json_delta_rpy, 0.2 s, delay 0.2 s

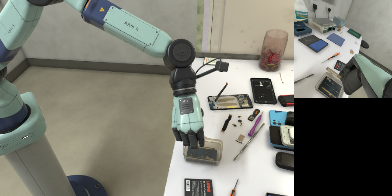R 548 449 90, 17 14 -98, 79 -62 5, 0, tips 21 44 81, 17 47 124, 6 44 74, -10 40 66, -22 39 60. Camera 879 143 619, -69 34 -63, 51 86 -9

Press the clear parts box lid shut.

{"arm": {"position": {"x": -8.9, "y": 8.6, "z": -9.7}}}
